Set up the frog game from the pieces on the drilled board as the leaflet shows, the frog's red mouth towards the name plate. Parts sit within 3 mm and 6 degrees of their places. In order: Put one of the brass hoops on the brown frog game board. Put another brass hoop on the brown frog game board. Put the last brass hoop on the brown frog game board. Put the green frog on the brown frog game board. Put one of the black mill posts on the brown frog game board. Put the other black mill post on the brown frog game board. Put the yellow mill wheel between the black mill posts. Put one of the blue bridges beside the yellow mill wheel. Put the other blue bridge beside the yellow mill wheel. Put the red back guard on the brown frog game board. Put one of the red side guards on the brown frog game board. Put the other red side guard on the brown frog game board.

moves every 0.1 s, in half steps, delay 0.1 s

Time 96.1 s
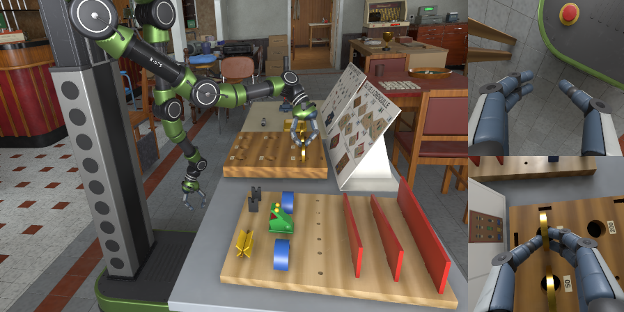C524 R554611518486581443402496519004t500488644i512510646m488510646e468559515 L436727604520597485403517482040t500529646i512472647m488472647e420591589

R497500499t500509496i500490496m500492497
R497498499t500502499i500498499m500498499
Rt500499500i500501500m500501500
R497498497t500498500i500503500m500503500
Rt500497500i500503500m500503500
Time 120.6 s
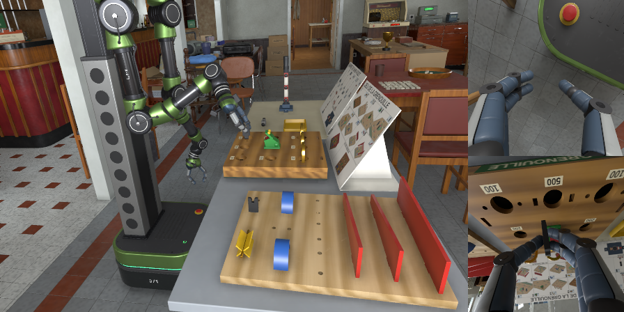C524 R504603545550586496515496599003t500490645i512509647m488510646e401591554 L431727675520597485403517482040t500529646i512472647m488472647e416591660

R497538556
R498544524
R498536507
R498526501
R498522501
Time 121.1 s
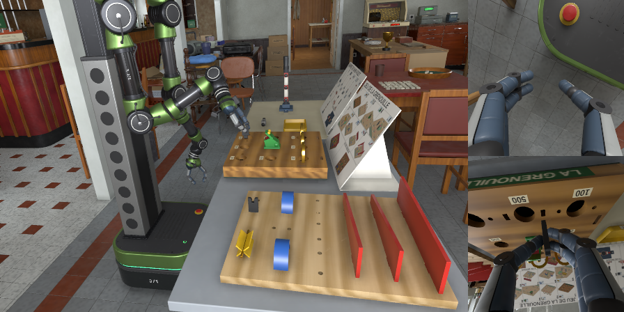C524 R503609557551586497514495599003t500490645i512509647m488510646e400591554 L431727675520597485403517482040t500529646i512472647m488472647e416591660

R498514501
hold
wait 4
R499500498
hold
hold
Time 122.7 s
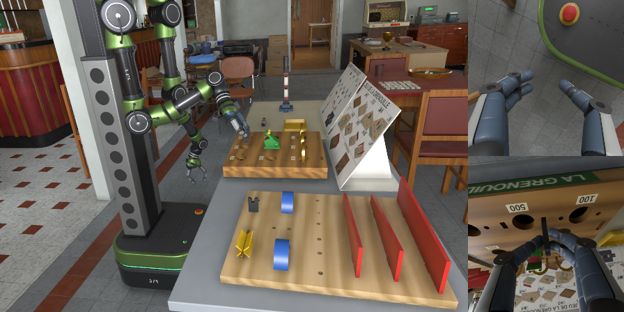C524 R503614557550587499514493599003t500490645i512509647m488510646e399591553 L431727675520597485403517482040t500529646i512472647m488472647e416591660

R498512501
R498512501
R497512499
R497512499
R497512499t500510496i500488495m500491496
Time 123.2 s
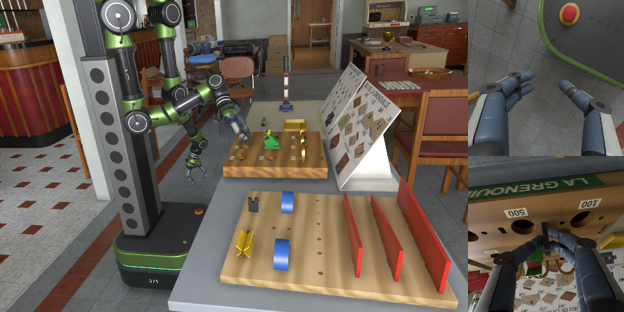C524 R503617557550587499514493599003t500490645i512509647m488510646e398591553 L431727675520597485403517482040t500529646i512472647m488472647e416591660

R498508501
hold
hold
R497500499t500509497i500490496m500492497
Rt500504499i500496499m500497499
R497498499t500499500i500501500m500501500
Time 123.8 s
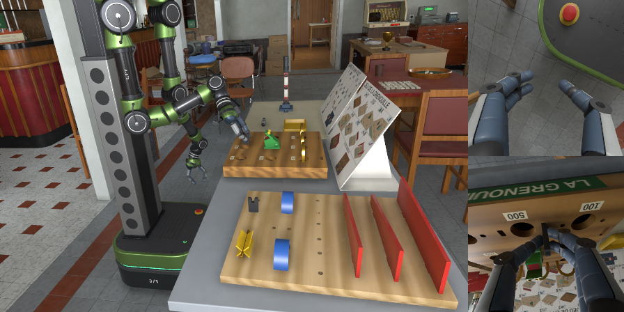C524 R503618557550587499514493599003t500490645i512509647m488510646e398591553 L431727675520597485403517482040t500529646i512472647m488472647e416591660

Rt500498500i500502500m500502500
Rt500497500i500503500m500503500
Rt500496500i500504500m500504500
Rt500495500i500506500m500505500
Rt500496500
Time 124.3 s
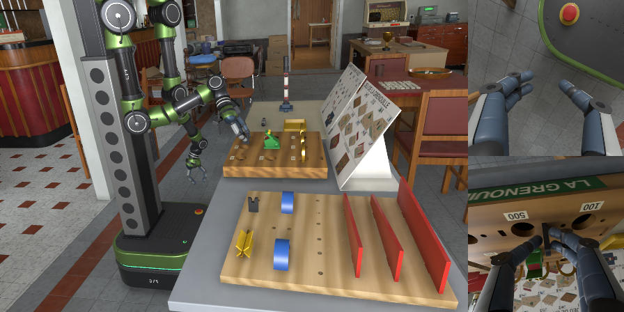C524 R503618557550587499514493599012t500485645i512514647m488514646e398591553 L431727675520597485403517482040t500529646i512472647m488472647e416591660

R498480501
R499454498
R500426483t500499500
R499414458499500503500
R499430423500502504500
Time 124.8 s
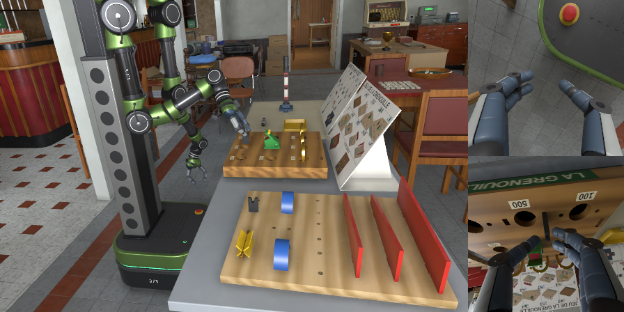C524 R503609555550587500514493599019t500482645i512518647m488517646e399591553 L431727675520597485403517482040t500529646i512472647m488472647e416591660

R497458394498502507500
R499486377
R498498368498502505500
R498502368498504505500
R496502369498504505500
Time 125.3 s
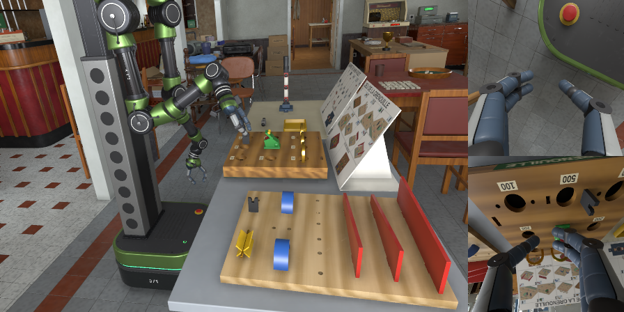C524 R504602531546589499515494599019t500481645i512518647m488517646e403591553 L431727675520597485403517482040t500529646i512472647m488472647e416591660

R496502369498504505500
R498502368498502505500
R498502368496502506500
R498500368496502506500
R498502368496504506500
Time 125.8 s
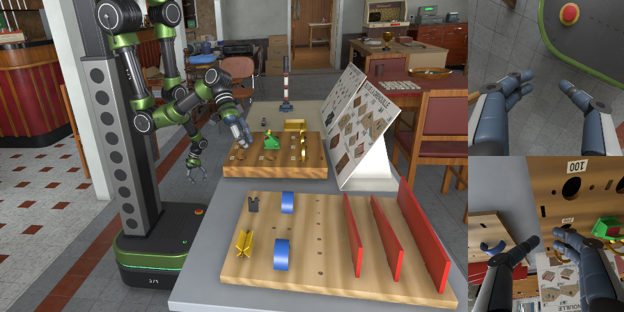C524 R503603502542591497517495598019t500481645i512518647m488517646e410590550 L431727675520597485403517482040t500529646i512472647m488472647e416591660

R499502370498504505500
R499502370498504505500
R499500370498502505500
R498500368498502505500
R498500368498502505500
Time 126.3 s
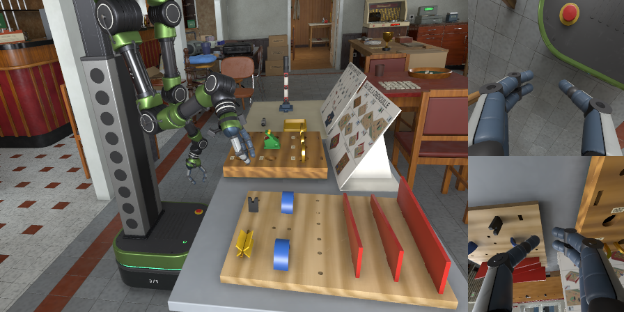C524 R504604474538593496519497598019t500481645i512518647m488517646e420588540 L431727675520597485403517482040t500529646i512472647m488472647e416591660

R497502371498504505500
R498502375498504505500
R499514400
R498528432497502503500
R498536467
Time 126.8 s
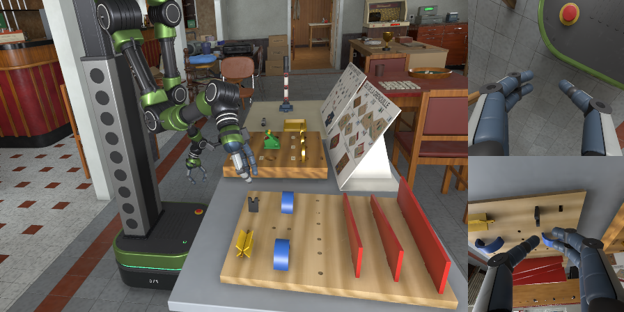C524 R504606447534594495521498598019t500481645i512518647m488517646e429582525 L431727675520597485403517482040t500529646i512472647m488472647e416591660

R498530488
R497524499
R499522503
R499518503
hold
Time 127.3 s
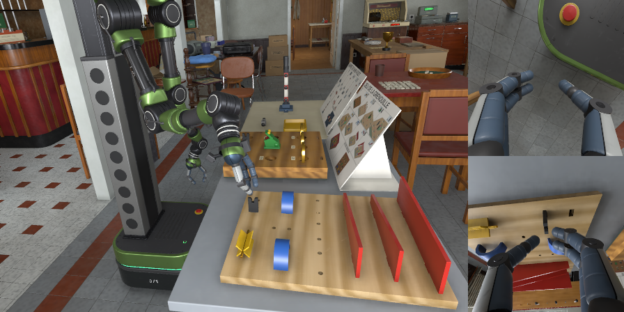C524 R504612444533594494521499598019t500481645i512518647m488517646e429581524 L431727675520597485403517482040t500529646i512472647m488472647e416591660

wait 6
R499496503
hold
hold
hold
R502522499
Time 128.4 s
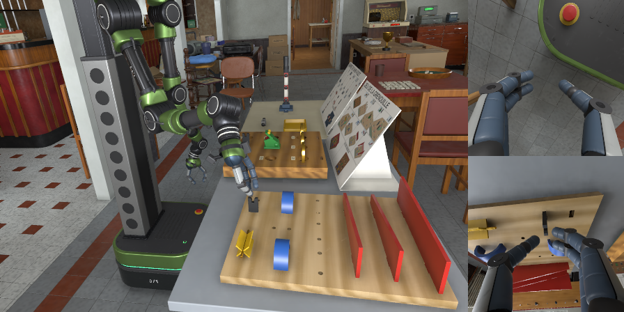C524 R504613444533594493521499598019t500481645i512518647m488517646e429581524 L431727675520597485403517482040t500529646i512472647m488472647e416591660

R504548500t500504500i500494499m500496500
R504566500t500505500
R504562500497500499500t500505500i500494499m500496500
R503540501t500505500i500495500m500495500
Rt500505500i500496500
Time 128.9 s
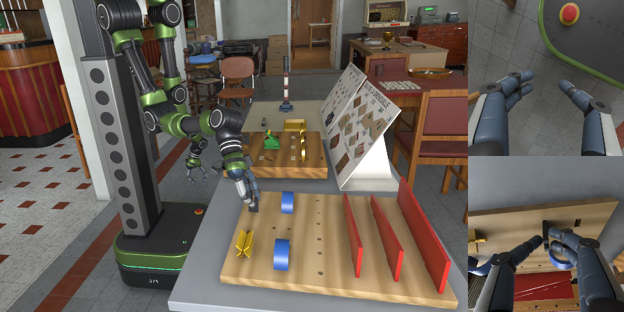C524 R505624444533594493521500598009t500486645i512512646m488513646e429582525 L431727675520597485403517482040t500529646i512472647m488472647e416591660

Rt500505500i500495500m500495500
Rt500499500i500501500m500498500
R498500501t500505497i500496498m500497498
Rt500510495i500492496m500494497
Rt500514494i500490496m500491496
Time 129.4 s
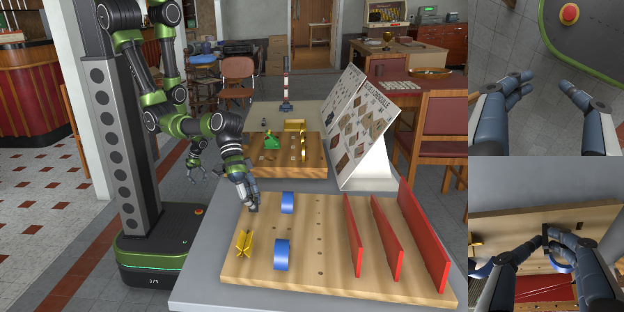C524 R505625444534594493521500598005t500489645i512510647m488510646e428582525 L431727675520597485403517482040t500529646i512472647m488472647e416591660

Rt500512495i500490496
hold
hold
R499482503
R498464505
